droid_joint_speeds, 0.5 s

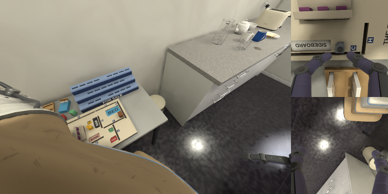R joints 127 49 -118 137 -74 16 84, 281 -301 280, 0 0 -100, 0 100 0, 126, tips 0 -74 146, 0 74 147. L joints 28 109 -122 123 4 -17 140, -19 516 70, 2 1 -100, -49 -87 -1, 29, tips 0 22 146, 0 -23 146. Torso joints 561. Base. Head 29 52. Camera 82 38 664, 54 30 -79, 48 -88 0

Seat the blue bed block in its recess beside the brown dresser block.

[0.00, 0.00, 0.00, 0.00, 0.00, 0.00, 0.00, 0.00, 0.000, 0.000, 0.000, 0.000, 0.000, 0.000, -0.05, 0.21, 0.12, 0.14, -0.10, 0.06, -0.02, 0.76, 0.000, 0.000, 0.000, 0.000, -0.002, 0.000, 0.000, 0.000, 0.000, 0.000, 0.00, 0.00]
